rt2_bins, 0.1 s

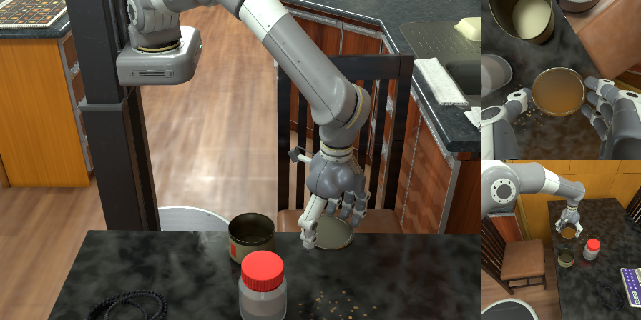R 499 -563 112, -1 3 -100, 64 77 2, 104, tips 0 -67 175, 30 52 178, 0 60 178, -30 53 178. Camera 380 -1390 804, -6 84 -54, 100 5 -3

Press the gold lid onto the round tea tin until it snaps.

0 112 132 135 129 129 128 105 128 128 128 128 128 128 128 128 128 128 128 128
